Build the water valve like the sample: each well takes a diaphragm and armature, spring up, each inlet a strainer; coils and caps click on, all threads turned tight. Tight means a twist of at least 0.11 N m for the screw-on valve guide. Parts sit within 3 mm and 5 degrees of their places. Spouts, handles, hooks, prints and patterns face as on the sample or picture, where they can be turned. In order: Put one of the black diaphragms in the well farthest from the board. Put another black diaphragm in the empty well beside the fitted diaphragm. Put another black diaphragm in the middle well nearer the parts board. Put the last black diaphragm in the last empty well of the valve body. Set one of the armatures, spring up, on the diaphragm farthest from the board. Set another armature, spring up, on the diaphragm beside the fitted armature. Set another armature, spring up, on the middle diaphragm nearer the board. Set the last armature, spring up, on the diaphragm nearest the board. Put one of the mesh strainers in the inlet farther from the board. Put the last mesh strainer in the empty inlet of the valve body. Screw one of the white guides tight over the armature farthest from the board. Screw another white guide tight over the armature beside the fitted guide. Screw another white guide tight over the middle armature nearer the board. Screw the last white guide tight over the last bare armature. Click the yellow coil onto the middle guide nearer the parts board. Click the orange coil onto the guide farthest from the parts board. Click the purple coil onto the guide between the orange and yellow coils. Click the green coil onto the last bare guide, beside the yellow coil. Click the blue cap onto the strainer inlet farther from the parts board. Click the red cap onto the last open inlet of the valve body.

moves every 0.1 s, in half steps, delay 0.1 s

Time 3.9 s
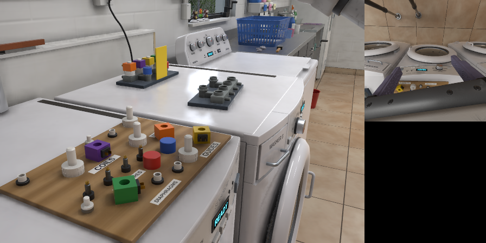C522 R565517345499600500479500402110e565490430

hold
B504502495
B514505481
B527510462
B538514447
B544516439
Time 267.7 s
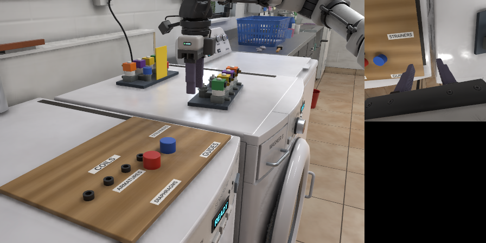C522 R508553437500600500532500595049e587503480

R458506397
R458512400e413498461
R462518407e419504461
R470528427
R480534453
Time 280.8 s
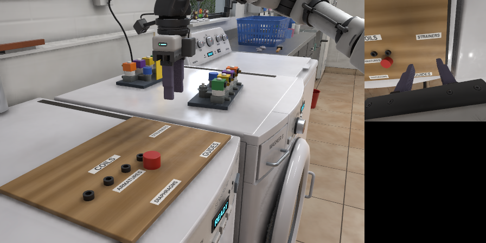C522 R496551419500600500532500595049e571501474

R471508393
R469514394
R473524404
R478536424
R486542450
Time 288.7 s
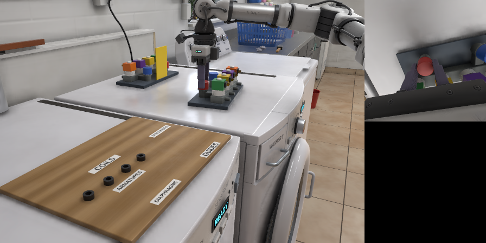C522 R517567500500600500532500595033e606518487

hold
hold
R501496499
hold
R501494499
hold
hold
R501498499
hold
hold
hold
R500500500
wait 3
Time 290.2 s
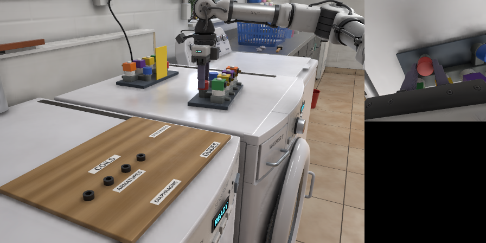C522 R517567500500600500532500595033e606518487

R500500500500500500511
hold
hold
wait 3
R500494500
R501478499
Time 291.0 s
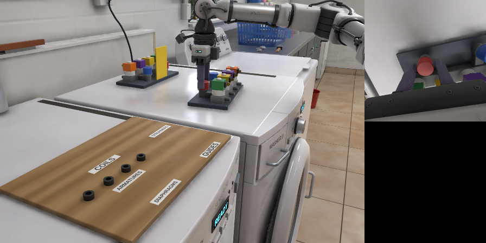C522 R517567500500600500532500595044e606518487

R501460499500500500540
R500436500500500500540
R501416499500500500540
R512406489500500500540
R523408478500500500540
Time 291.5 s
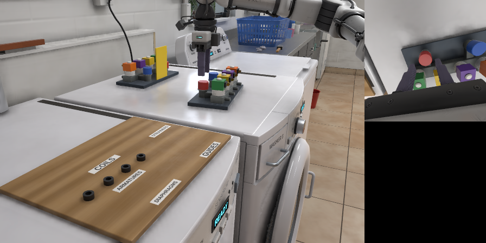C522 R517554499500600500532500595044e606512485

R538426462500500500533
R545448455
R541470462
R528484474
R512494486
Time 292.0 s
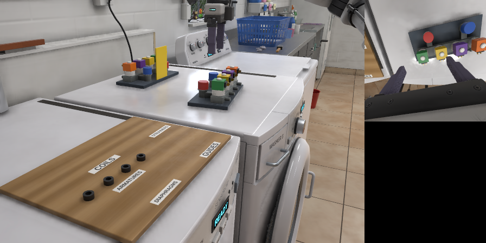C522 R526537490500600501532499595091e613503482

R503498494499500499500
R500500500
hold
hold
hold
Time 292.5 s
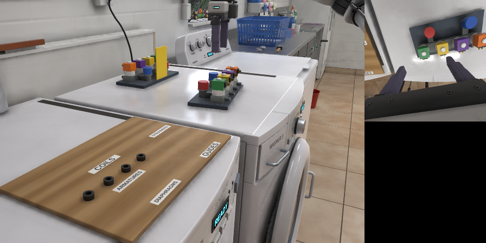C522 R528537489500600500532500595091e615502482

hold
R500502500
hold
hold
hold
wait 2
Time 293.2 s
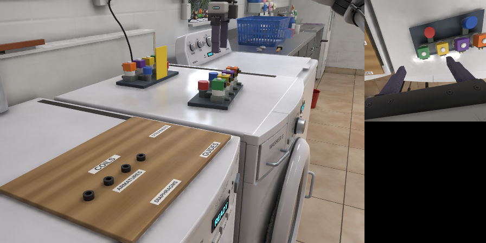C522 R528537489500600500532500595091e615503482

hold
hold
hold
hold
hold
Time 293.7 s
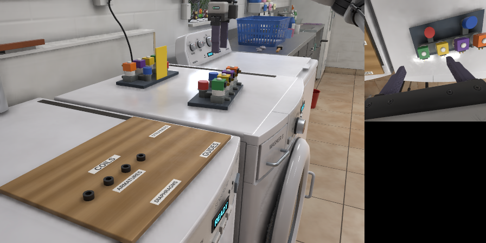C522 R528537489500600500532500595091e615503482

done
